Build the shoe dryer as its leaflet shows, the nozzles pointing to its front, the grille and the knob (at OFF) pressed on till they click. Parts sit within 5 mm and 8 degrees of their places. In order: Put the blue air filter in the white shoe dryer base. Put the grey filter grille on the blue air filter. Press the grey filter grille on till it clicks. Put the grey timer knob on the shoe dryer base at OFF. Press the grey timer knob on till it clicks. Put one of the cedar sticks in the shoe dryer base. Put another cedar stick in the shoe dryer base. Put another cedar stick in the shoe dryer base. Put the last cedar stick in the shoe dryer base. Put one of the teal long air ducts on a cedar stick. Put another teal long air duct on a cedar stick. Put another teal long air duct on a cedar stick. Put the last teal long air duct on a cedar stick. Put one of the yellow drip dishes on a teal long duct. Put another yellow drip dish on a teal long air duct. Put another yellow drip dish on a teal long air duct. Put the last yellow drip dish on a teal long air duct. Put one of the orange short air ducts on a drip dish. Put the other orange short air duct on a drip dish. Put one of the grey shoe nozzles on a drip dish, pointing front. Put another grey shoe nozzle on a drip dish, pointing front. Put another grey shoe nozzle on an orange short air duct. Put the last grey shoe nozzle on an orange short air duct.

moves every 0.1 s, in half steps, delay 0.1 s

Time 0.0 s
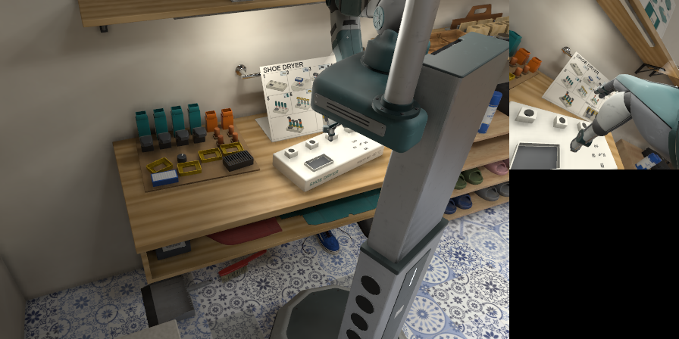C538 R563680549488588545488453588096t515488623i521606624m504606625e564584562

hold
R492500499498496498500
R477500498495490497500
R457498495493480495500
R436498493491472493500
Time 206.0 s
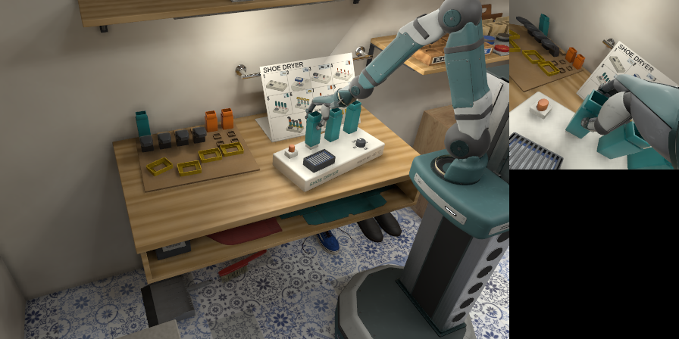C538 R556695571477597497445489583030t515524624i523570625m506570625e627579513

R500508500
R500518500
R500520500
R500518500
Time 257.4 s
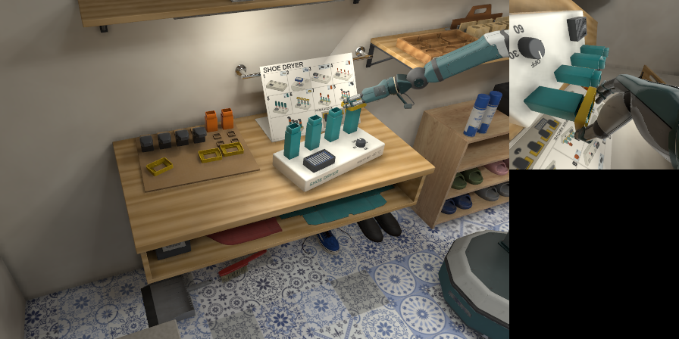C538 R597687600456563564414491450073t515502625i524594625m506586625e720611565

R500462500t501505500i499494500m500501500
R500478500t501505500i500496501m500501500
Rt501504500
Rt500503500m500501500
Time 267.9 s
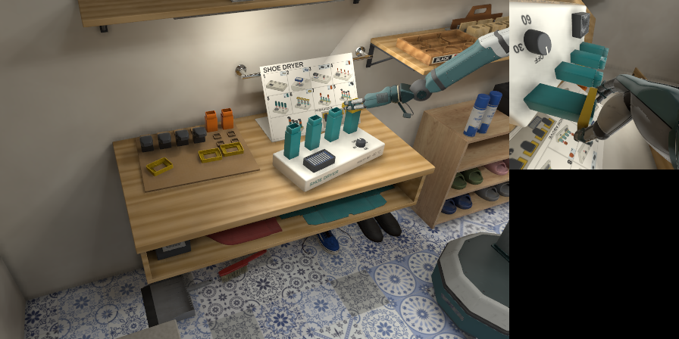C538 R598691600450551570415486449075t516501624i524593625m506589625e713608562

hold
R502500498
Rt500505500
R502500500t500509500i499494501m500498500
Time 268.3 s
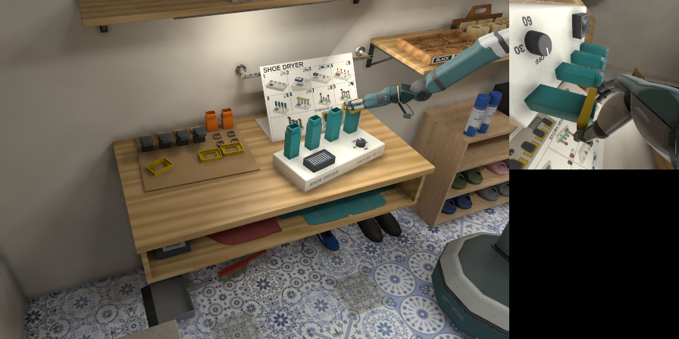C538 R598691599449551570415486449075t516501624i524593625m506589625e713607562

R502500500t500513500i499492501m500495500
R502500502t500511501m500496500
R503500504t501507501i499493501m500499500
R501502504t501504501i499494501m500502500
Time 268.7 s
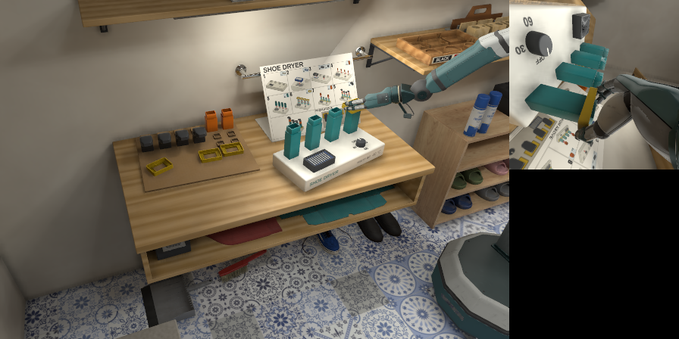C538 R598691600450551570415486449072t515503625i524594625m506585625e713607562

R498504500t501503500
R498504498m500502500
Rt501508500i500492501m500499500
R500502500t501512501m500498500
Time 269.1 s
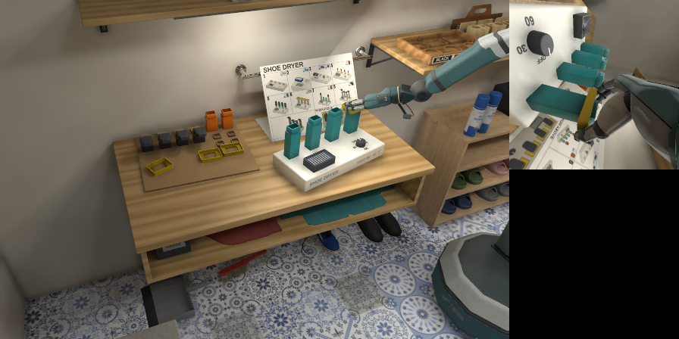C538 R598692600450551570415486449074t515501624i524593625m506587625e712608562

Rt501510501
Rt500508500i499493500m501500500
R500502500t500506500i499494500m500501500
R500518500t500507500i499493500
R500536500t501505501i499494501
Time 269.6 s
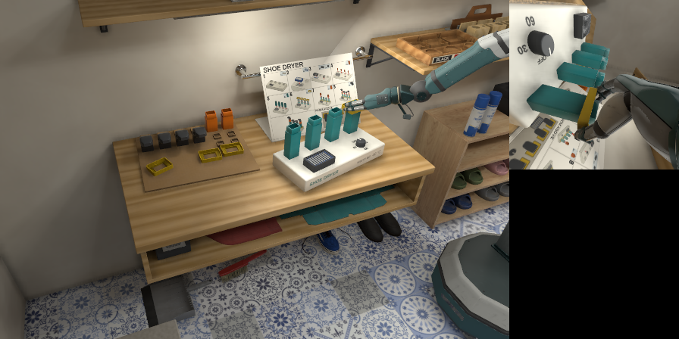C538 R598693600450551570415486449073t515502624i524594625m506586625e712609562

R500548500t501504500i500495501m500501500
R500552500t501503500m500502500
R500556500t500505500i500494500m500501500
R500558500t500506500
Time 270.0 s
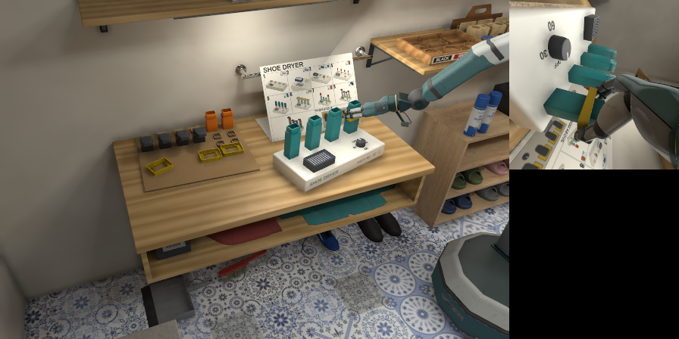C538 R598703600450551570415486449074t515501624i524594625m506588625e707615563

R502556500i499495500
R500550500t501505501i499496501
R500540498t501503501m500501500
R500528498
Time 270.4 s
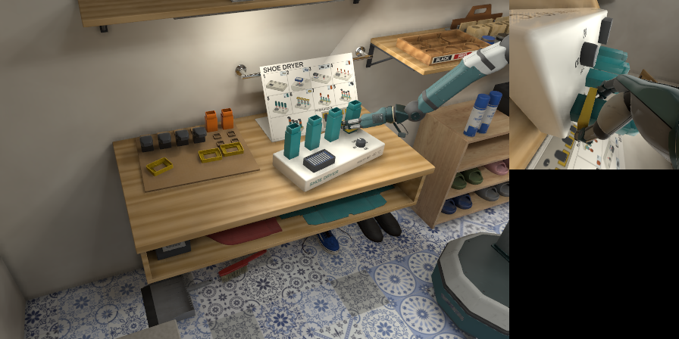C538 R598715600450551570415486449074t515502624i524594625m506588625e704623564

R502514500t500505500
Rt500510500i500494500m500498500
R500502500t502514500i499491500m500495499
hold
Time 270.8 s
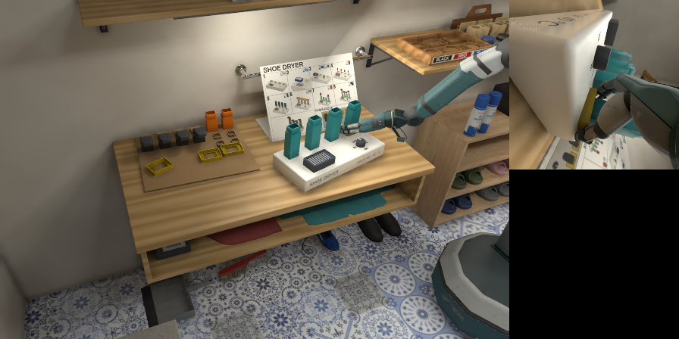C538 R598717600450551570415486449073t514502624i524594625m506587625e703624565

Rt502509501i499492501m500499500
Rt502506501i500493501m500502501
Rt501503500i500497500m500501500
Rt500501500i500499500m500499500
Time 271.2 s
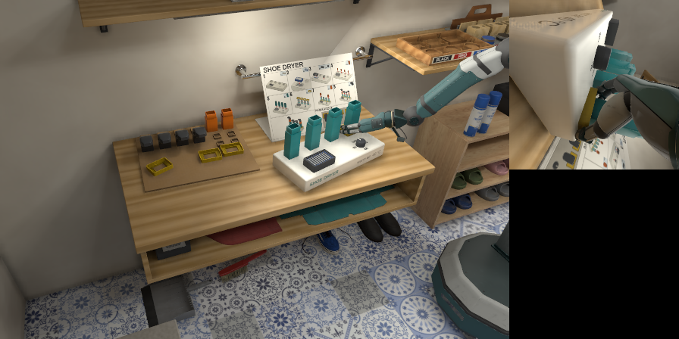C538 R598717600450551570415486449072t514503625i524594625m506585625e703624565

Rt500498500i500502500m500501500
Rt500496500i500504500m500504500
Rt501491500i499505501m500514500
Rt501490499i499505500
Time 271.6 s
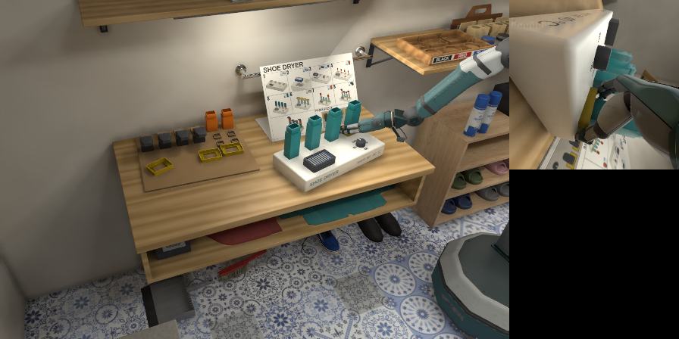C538 R598717600450551570415486449081t513498625i524599625m506590625e703624565

Rt502492499i499500500
Rt502497500i500498500
R500488500t501502500
R500468500
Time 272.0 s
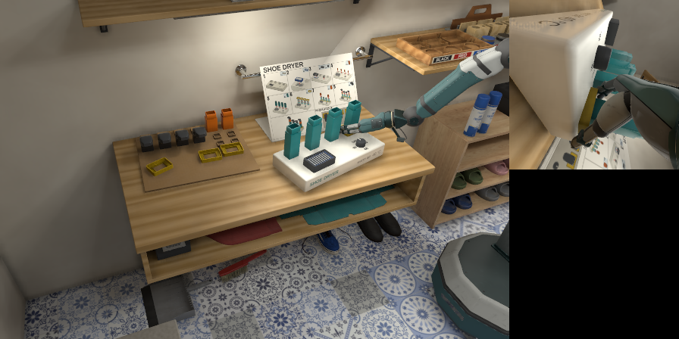C538 R598717600450551570415486449093t515491624i523599625m506599625e703624565

R506454487t500501500i500502500m500502500
R518454464498496498500
R530468438497492496500
R540492416497490496500
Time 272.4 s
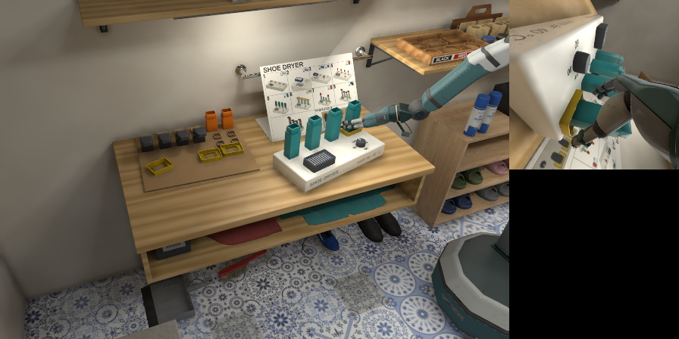C538 R601708592448552568417487446093t515493624i524601625m506600625e708614561

R544510403497488496500
R541512397495486497500
R536510394495484497500
R534510393495484495500
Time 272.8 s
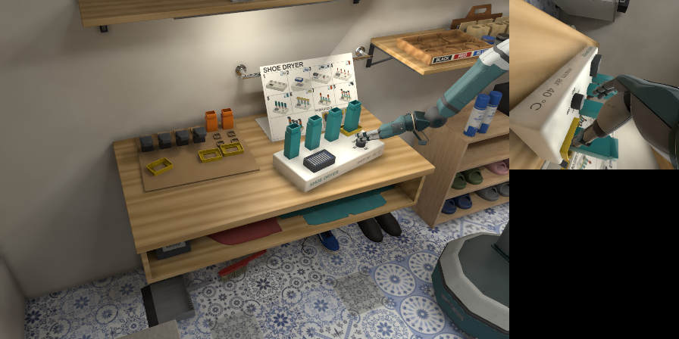C538 R610710570443555561422487438093t515493624i524601625m506600625e710608552

R530510391495484495500
R524510390495482495500
R517510387497482494500
R513510386497482494500
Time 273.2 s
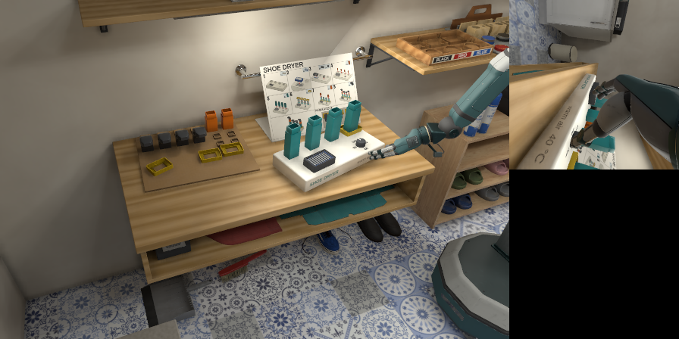C538 R615712550438558553429488431093t515493624i524601625m506600625e711606545

R505510388495482495500
R499510387495482495500
R490510386497482494500
R484510387497482494500
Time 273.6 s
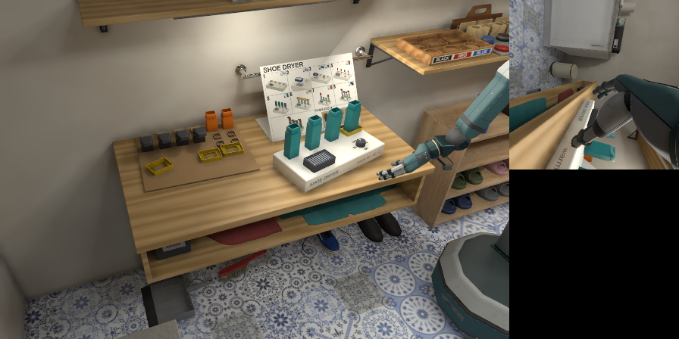C538 R615715523434563542440489421093t515493624i524601625m506600625e711607533

R478508388497484494500
R475508389497484494500
R470508387497486494500
R466510388497486494500
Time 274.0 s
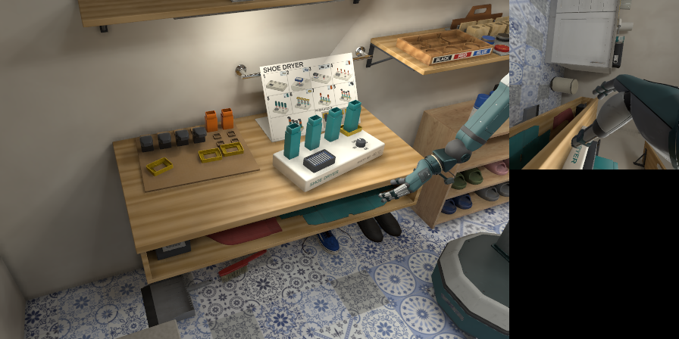C538 R610716502433566534447490416093t515493624i524601625m506600625e710611526

R463508391497488494500
R461506393497488496500
R461506393499488496500
R459506393499490496500
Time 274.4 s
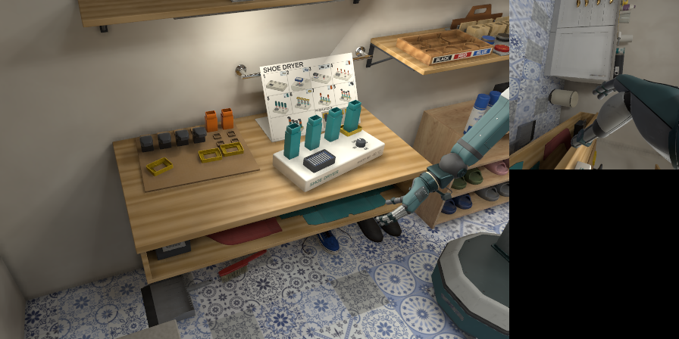C538 R601719477433569526456491411093t515493624i524601625m506600625e707623515

R457506396497490496500
R457506402497492496500
R463504417500492498500
R473502440
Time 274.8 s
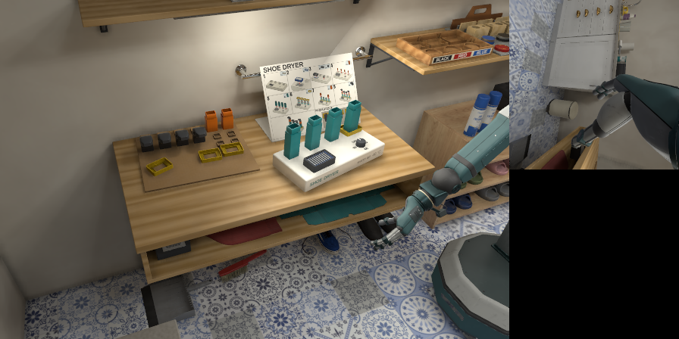C538 R592720458434571522460491409093t515493624i524601625m506600625e705635509

R486502464498498500500
R495500483
hold
hold
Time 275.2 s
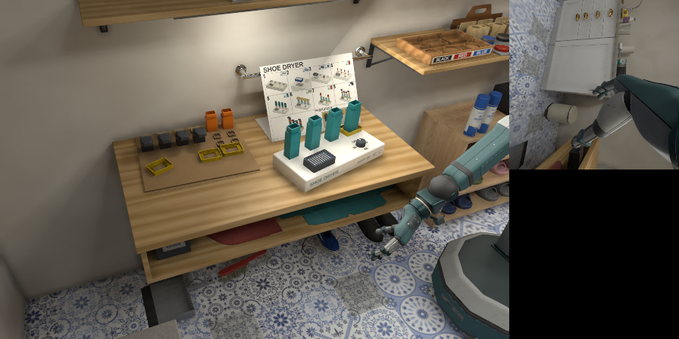C538 R590720452433572520462491408093t515493624i524601625m506600625e704644505

hold
B502500500
B507500499
B514500498
B522500496
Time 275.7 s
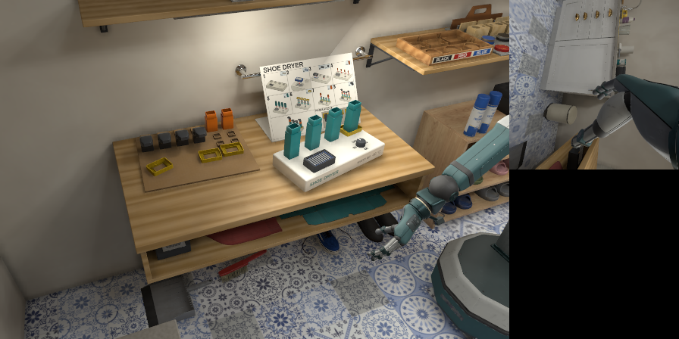C538 R589720451433571520462491408093t515493624i524601625m506600625e703644505

B530500495
B537500494
B544500493
B550500491
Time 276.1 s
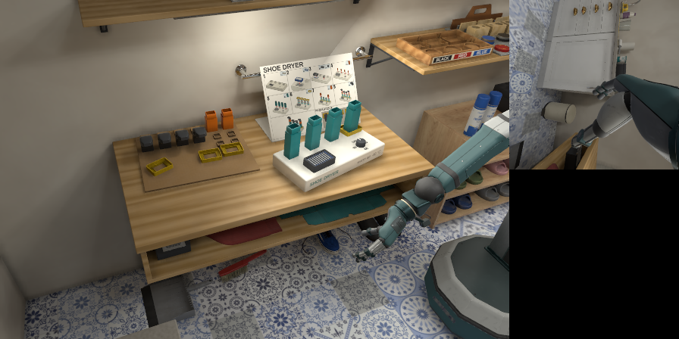C538 R574720449433571521461491408093t515493624i524601625m506600625e686644500

B555499490
B560499490
B564499491
B567499491
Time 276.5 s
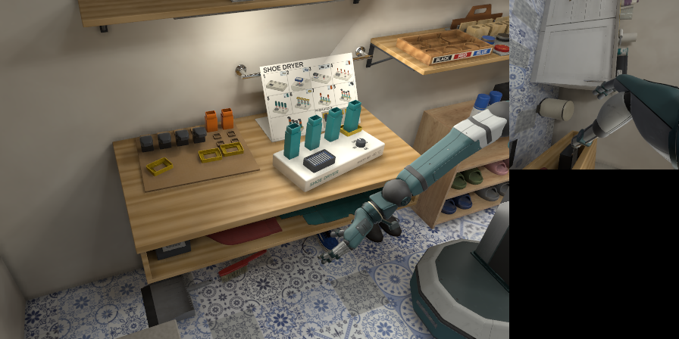C538 R552720448434572523458491410093t515493624i524601625m506600625e668644496

B569499490
B571499490
B573499489
B573499489
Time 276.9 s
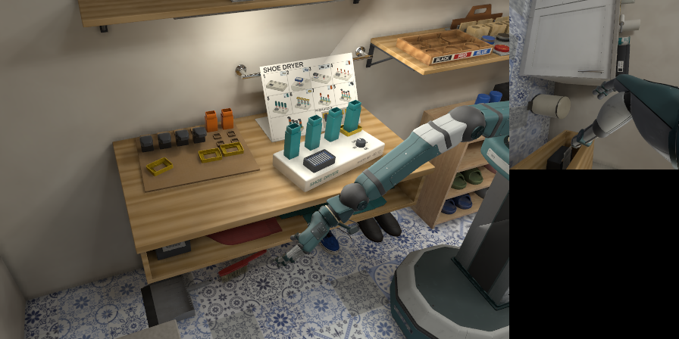C538 R521720445435572525456491411093t515493624i524601625m506600625e639644490

B571499490
B570499490
B567499490
B564500490
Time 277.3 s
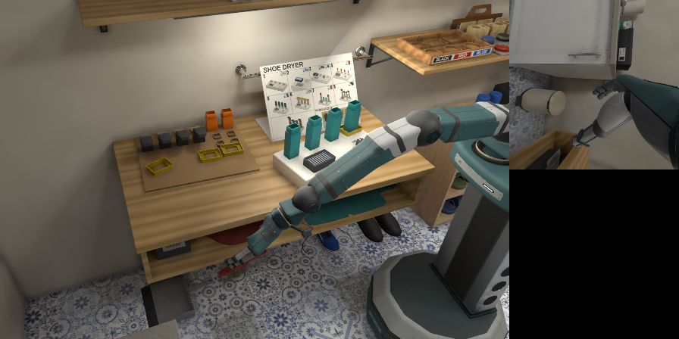C538 R489720443436572527453491412093t515493624i524601625m506600625e608644484

B560500491
B555500491
B549500491
B543500493
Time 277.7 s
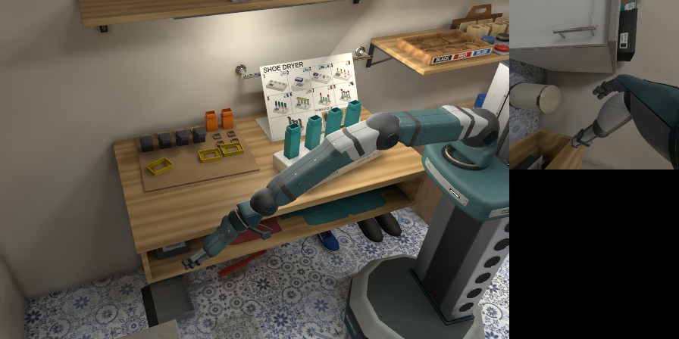C538 R458720442437572529450491414093t515493624i524601625m506600625e576644479

B537500493
B530500495
B523500496
B515500497
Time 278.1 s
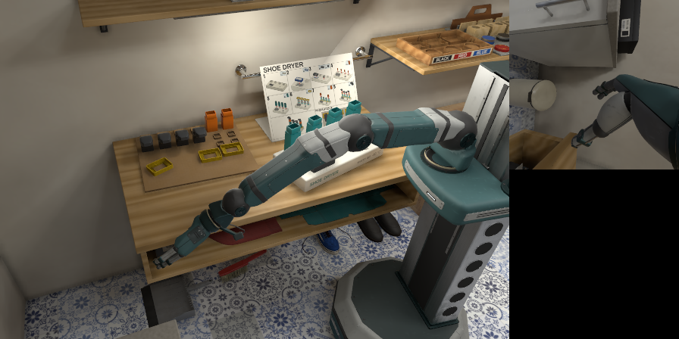C538 R442720442437572530449491415093t515493624i524601625m506600625e563644477

B507500498
B503500495
B504500483
B508500467
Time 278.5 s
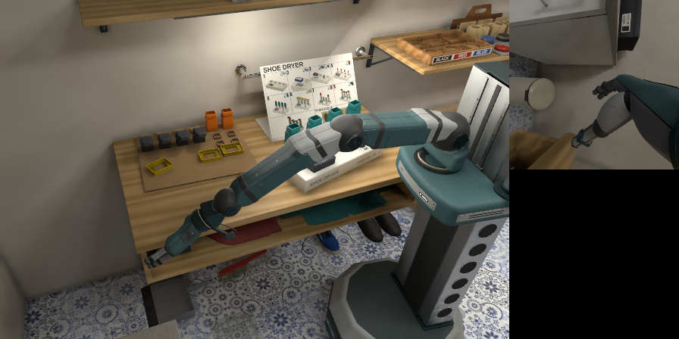C538 R439720444437571531447491415093t515493624i524601625m506600625e559644479

R497502505 B513499453
B516499442
R498500502 B518499434
B519499429
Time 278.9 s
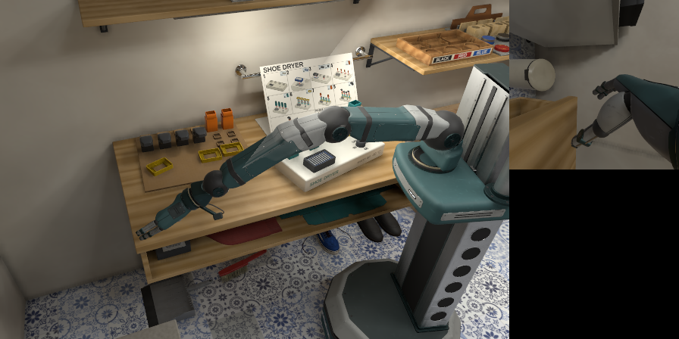C538 R428720471442571539437491423093t515493624i524601625m506600625e553644490

R500500502 B519499427
B518499429
B517499436
B515499445
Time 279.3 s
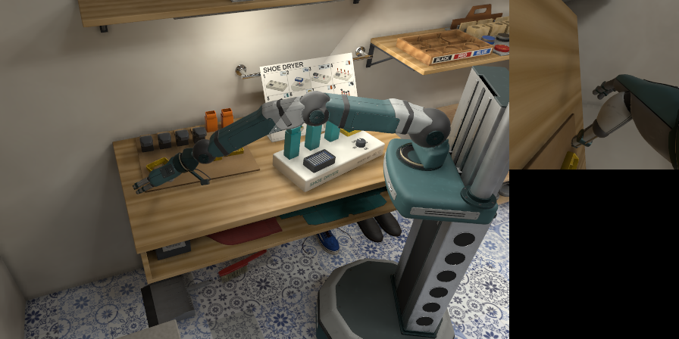C538 R417720526453572552421491440093t515493624i524601625m506600625e542644516

R500500498 B512499457
B508499471
R502498498 B503499487
R501498496
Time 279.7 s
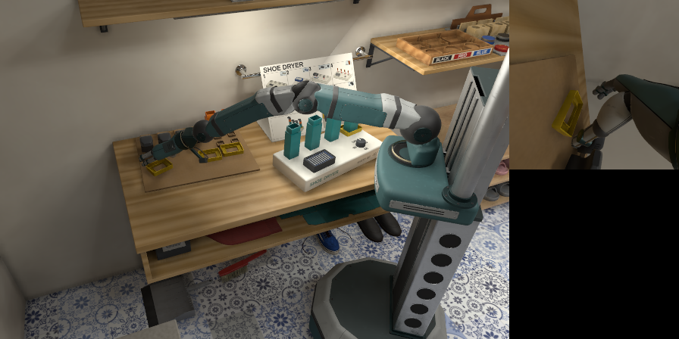C538 R416720551459572556414491449093t515493624i524601625m506600625e539644525

hold
hold
hold
hold
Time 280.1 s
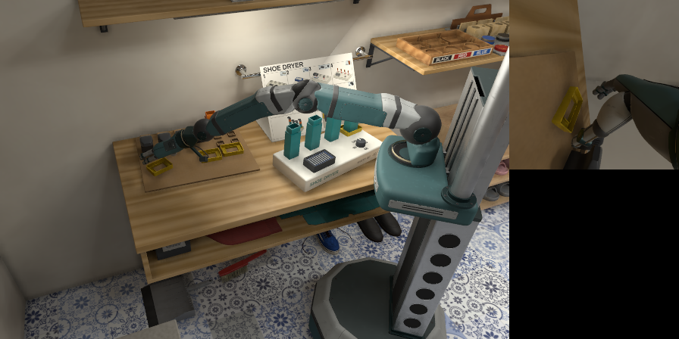C538 R416720551459572556414491449093t515493624i524601625m506600625e540644525

hold
R498520500 B500500500
R496538499500500498500
R496544499
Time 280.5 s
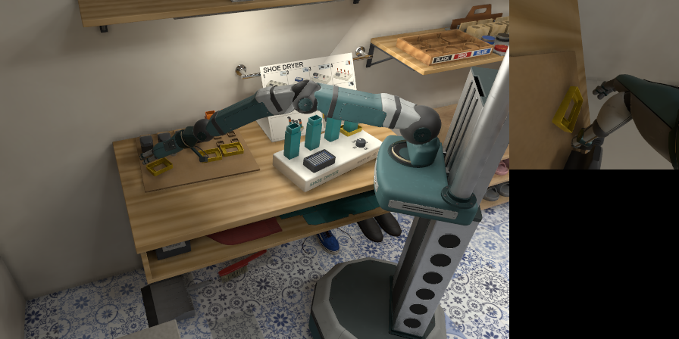C538 R416723551459572556414491449093t515493624i524601625m506600625e539648526

R498536498
R500522500
hold
hold
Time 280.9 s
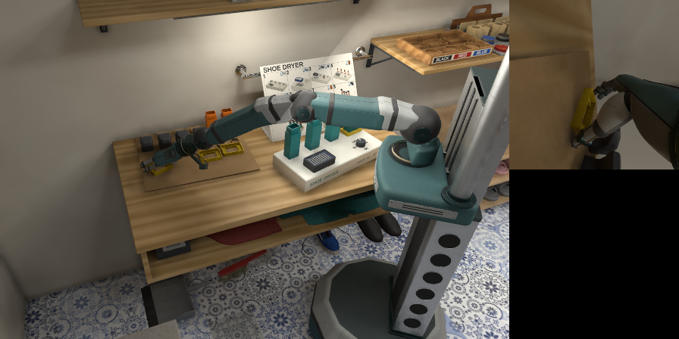C538 R416729551459572556414491449093t515493624i524601625m506600625e539653526

Rt500507500i500494500m500494500
Ri500489500
Ri500496500m500494500
Rt499505500i500496500m500495500
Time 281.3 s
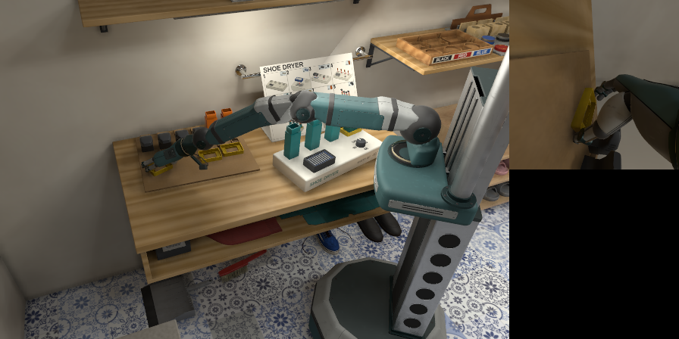C538 R416729551459572556414491449081t516498624i524593625m506595625e539653526

Rt500506501i500499500m500498500
Rt500510501i500496500m500497500
Rt501514501i500493501m500496500
Rm500495500
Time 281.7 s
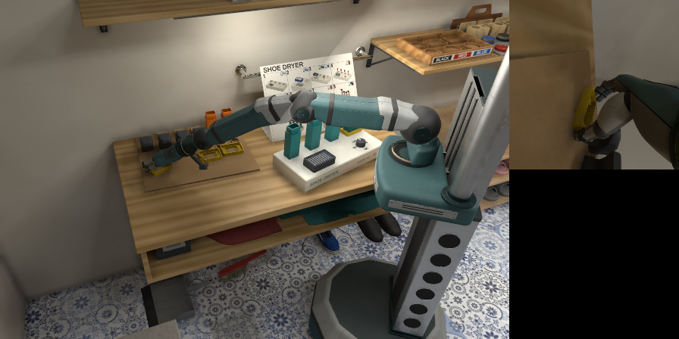C538 R416729551459572556414491449076t515502625i524594625m506592625e539653526

Rt501513500i499490501m500493500
hold
hold
R502480500
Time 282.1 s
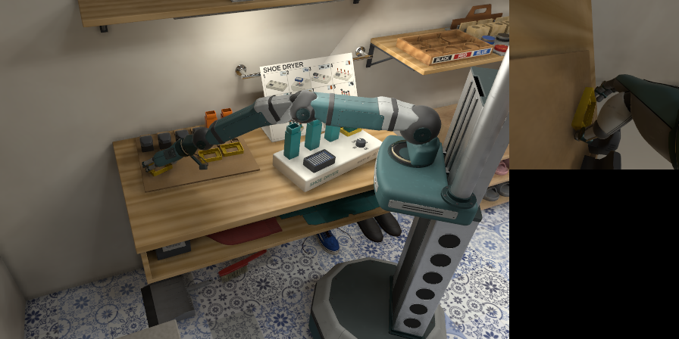C538 R415729551459572556414491449075t516502624i524594625m506592625e539653526

R509464503
R539462512500502500500
R575474521500504500500t500508500i500493500m500502500
R594476528500506500500t500505500i500494500m500503500
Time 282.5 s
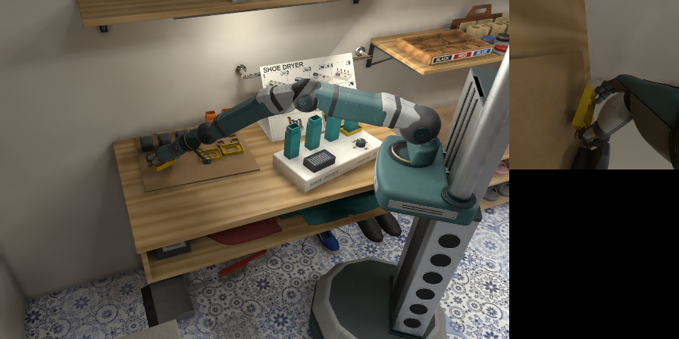C538 R424723553460572557414491450072t515503624i524595625m506586625e541637527

R601476533500508500500t501503500i500495500m500504500
R600472535500508498500t501502501
R598468538500510498500i499496501m500503501
R597466542500510498500t500502501i499497501
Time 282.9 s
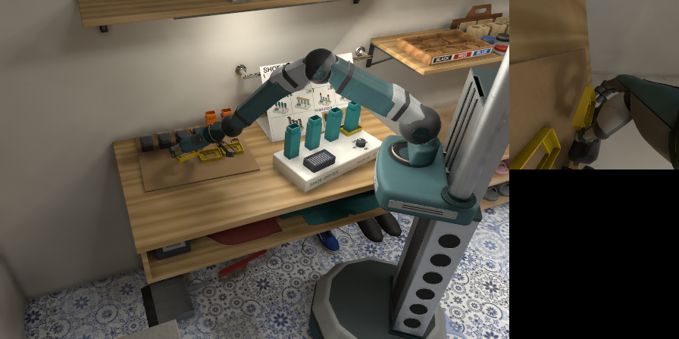C538 R445716560463572559411491455076t516501625i524594625m506590625e550617529

R597464542500510498500t500506500i499495501m500499500
R593462545500512498500t501511500i499492500m500497499
R592460549500512500500t501514500i499491500m500495499
R587456554500514500500i499490501
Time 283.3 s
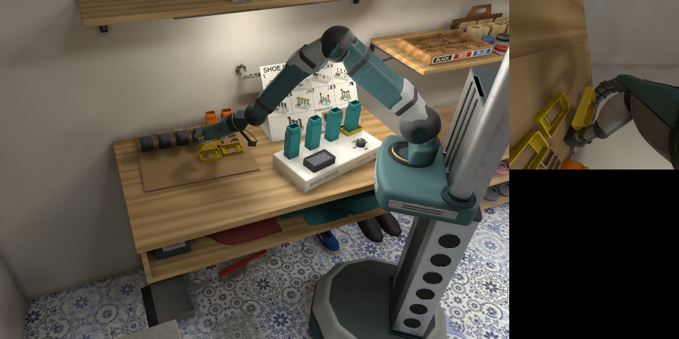C538 R465708568468572562408491463073t516503624i524595625m506588625e561603532

R583454559500514498500t500511500m500497500
R576452566500516498500t500507500i500491501m500500501
R569450571500518498500t501505500i500492500m500502500
R560448579500518500500t501504500i499493500
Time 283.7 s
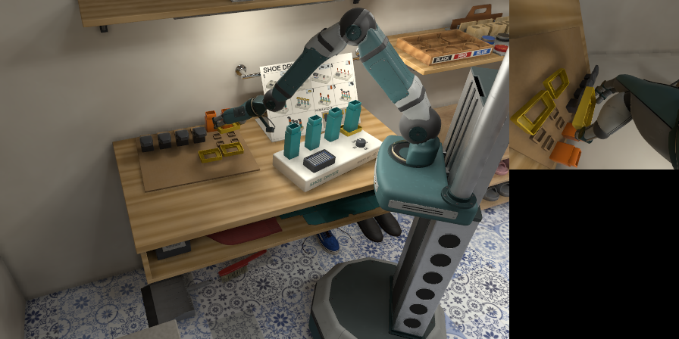C538 R481698581475572565404491473073t515502624i524594625m506587625e573593534

R552448586500518500500t501504501m500502500
R540450592500518498500t500504500i499495501m500502500
R531452596500518498500
R520456594500516500500t500504500i500496501
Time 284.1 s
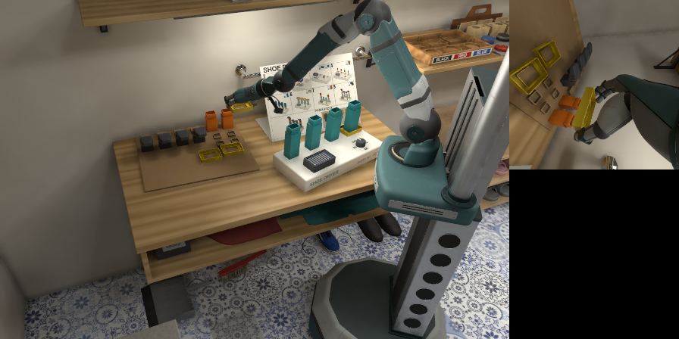C538 R490689597483572567402492484075t516501624i524594625m506589625e580589536

R513460589500514500500
R506472570502510500500m500501500
R502482548502506500500
R502492524
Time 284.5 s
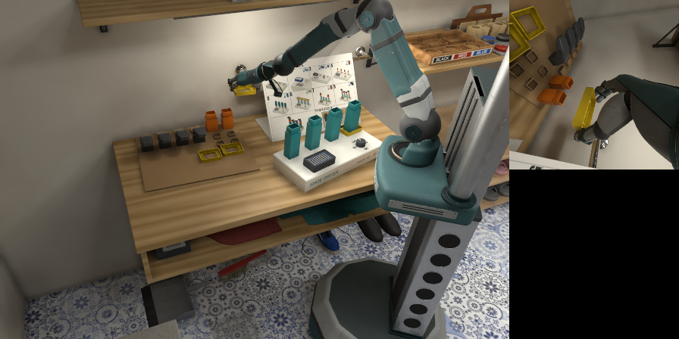C538 R492681614489572568401492493076t515501624i524594625m506590625e582589541

Ri500495500
Rt500505500i500494500m500499500
R500500500
Ri499496501 B500500501
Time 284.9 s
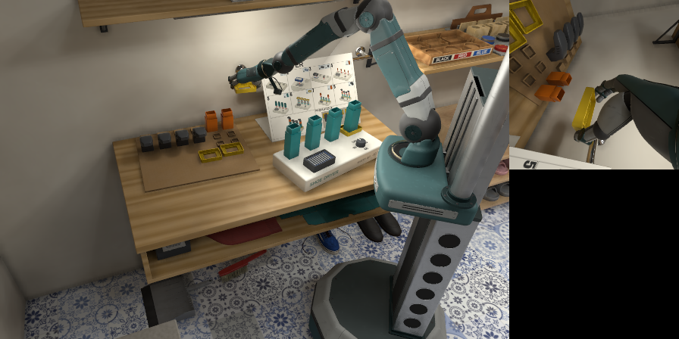C538 R492681616490572569401492494075t515501624i524593625m506589625e582590542

Rt501504501 B498500509
Rm500501501 B494500523
R500498498m500501500 B490500539
R499498496t500505500i500495500 B486499553
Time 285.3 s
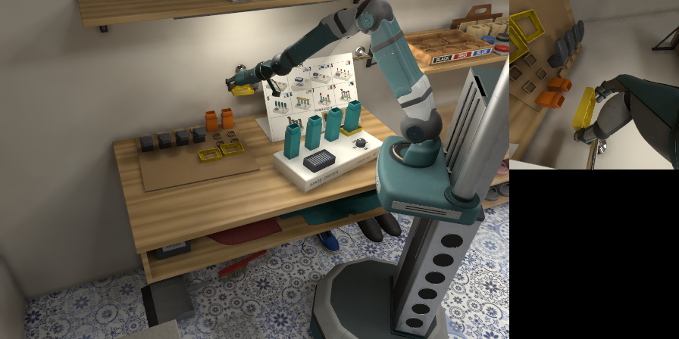C538 R488681606486572568401492488076t516501624i524594625m506590625e582590538

Rt500510500i500493500m500497499 B484499563
Rt500514501i499491501m500495500 B482499568
Ri499491501 B482499569
Rt501509501i499492501m500499501 B483499566
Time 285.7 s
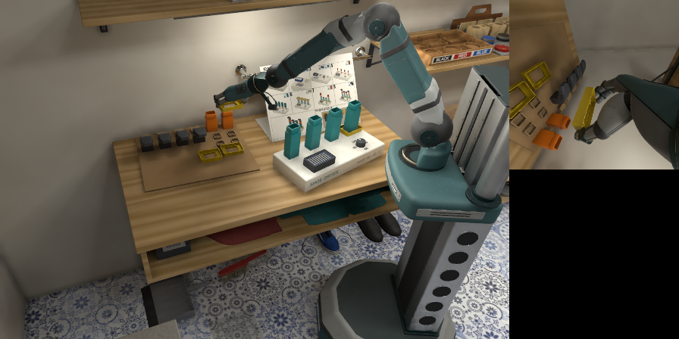C538 R478681573472572564406492468072t515504625i524595625m506586625e585590525

Rt501505500i499492500m500502500 B485499559
Rt501504500i499493501m500503500 B487499548
R500500500t501504500 B491500534
Rt501504500i500495501m500502500 B496500517
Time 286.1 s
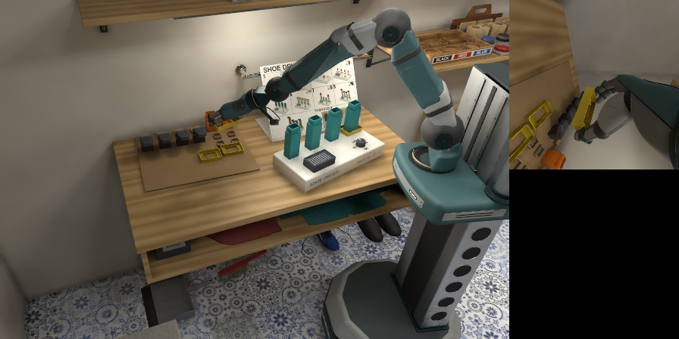C538 R476681549464572559411492455074t515502624i524594625m506588625e588590517

R498502502 B497500506
R498502502t500508500i500493500m500499500 B491500503
B482500505
B473500507
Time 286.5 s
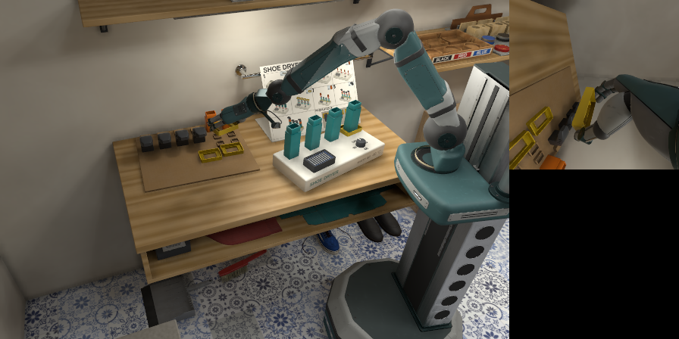C538 R479681545463572558412492453074t515502624i524594625m506588625e592590516

Rt501505501i499494501m500501500 B464500509
Rt501504501 B456499512
Ri499495501 B450499515
Rt500504500m500501500 B444499515
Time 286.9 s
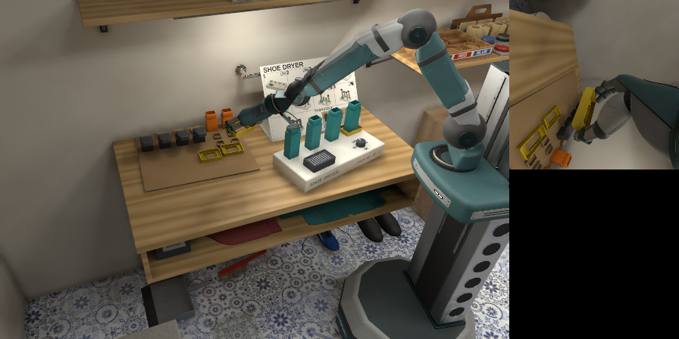C538 R493681542461572557413492451075t516501624i524594625m506589625e604590516

Rt500509500i500493500m500499500 B438499516
Rt501513500i500490500m500496499 B434499518
Rt501514501m500496500 B432499519
Rt501510501i499492501m500498500 B430499520
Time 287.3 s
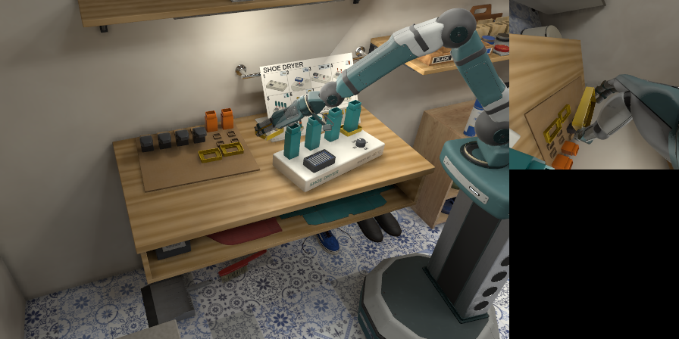C538 R522681539457572555416492446072t516503624i524594625m506586625e636590519

Rt501507501i499493501m500501501 B429499521
Rt501505500i499493501m500503500 B430499520
Rt501504500i499493501 B432499520
Rt500503500i499494501m500502500 B436499519
